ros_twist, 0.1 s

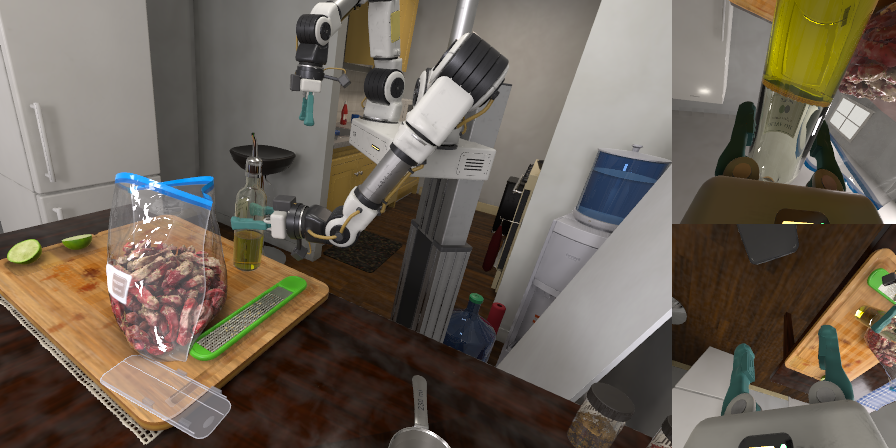R 338 47 327, 0 0 -100, 0 100 0, 72. L 478 292 162, 89 -45 -10, 45 89 -5, 60. Camera 483 935 432, -26 -88 -39, -97 23 12

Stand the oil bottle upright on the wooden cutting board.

right_twist: {linear: {x: 0.000, y: 0.000, z: 0.000}, angular: {x: 0.00, y: 0.00, z: 0.00}}
right_gripper: {position: 0.072}
left_twist: {linear: {x: 0.007, y: -0.026, z: -0.077}, angular: {x: 0.17, y: 0.12, z: -0.11}}
left_gripper: {position: 0.051}
